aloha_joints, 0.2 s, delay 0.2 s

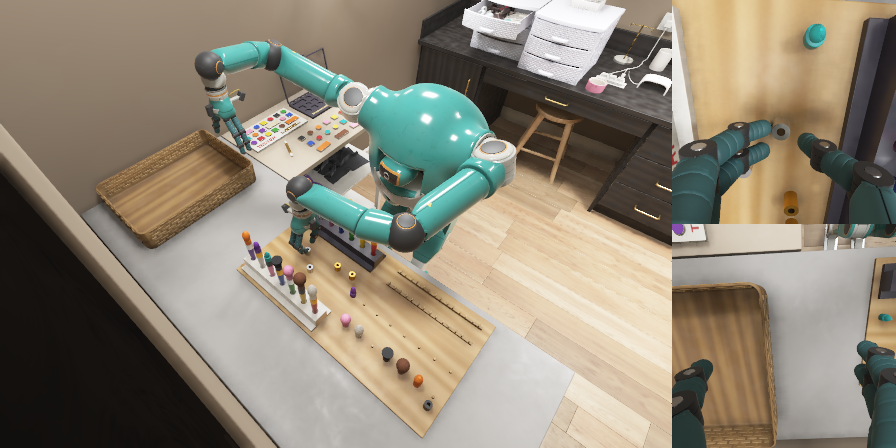R joints 77 105 -34 99 108 -107 -68, 416 -460 266, 0 0 -100, 0 100 0, 126, tips 0 -75 146, 12 74 147, -12 74 147. L joints 107 19 -74 81 -95 89 -95, 450 -108 56, 0 0 -100, -100 0 0, 24, tips 0 21 145, 12 -20 147, -12 -20 146. Torso joints 419. Base. Camera 881 430 955, -47 -45 -76, -67 74 -2
[1.874, 0.325, -1.292, 1.412, -1.653, 1.560, -1.665, 0.19, 0.000, 0.021, 0.145, 0.012, -0.020, 0.147, -0.012, -0.020, 0.146, 1.342, 1.830, -0.589, 1.720, 1.884, -1.865, -1.179, 1.00, 0.000, -0.075, 0.146, 0.012, 0.074, 0.147, -0.012, 0.074, 0.147, 0.419, 0.000, 0.000, 0.000]

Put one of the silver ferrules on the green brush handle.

[1.837, 0.314, -1.321, 1.402, -1.686, 1.523, -1.671, 0.13, 0.000, 0.016, 0.145, 0.012, -0.014, 0.147, -0.012, -0.015, 0.146, 1.342, 1.831, -0.589, 1.721, 1.884, -1.865, -1.179, 1.00, 0.000, -0.075, 0.146, 0.012, 0.074, 0.147, -0.012, 0.074, 0.147, 0.419, 0.000, 0.000, 0.000]
